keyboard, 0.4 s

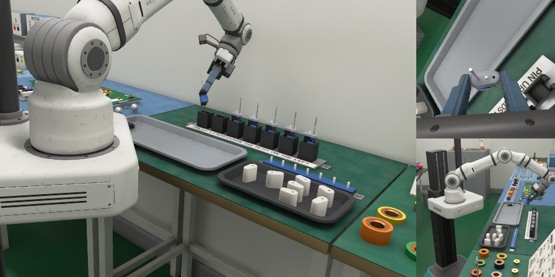R 8 275 1205, -43 75 -51, -14 51 85, 38. Base. Camera 1212, 2 33 94, 100 -7 0

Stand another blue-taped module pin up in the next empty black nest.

> d46 f1 w10 i16 q27 j16 x6
